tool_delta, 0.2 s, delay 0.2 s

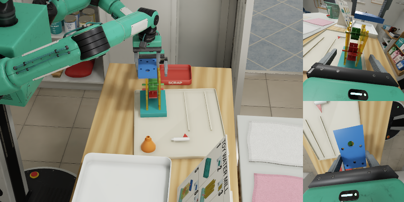R -26 1119 1700, 0 100 0, -100 0 -2, 73. L -8 1223 1785, 2 26 -96, -100 0 -2, 106. Base. Camera 2187, -1 61 79, 100 1 0

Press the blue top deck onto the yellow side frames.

R479478517500500499490 L499500499 B500500500
